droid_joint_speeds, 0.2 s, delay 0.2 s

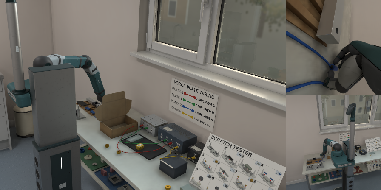R joints 74 90 68 -26 -51, 224 -637 0, -36 -45 -82, 81 -59 -3, 11, tips 18 29 106, 18 65 107, 6 44 74. Torso joints 872. Base. Camera -1629 552 1012, 73 -58 -36, -61 -79 6

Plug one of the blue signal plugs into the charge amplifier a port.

[0.00, 0.00, -0.01, 0.01, 0.00, 0.89, 0.000, 0.000, 0.000, 0.000, 0.000, 0.000, 0.000, 0.000, 0.000, 0.000, 0.000, 0.000, 0.00]
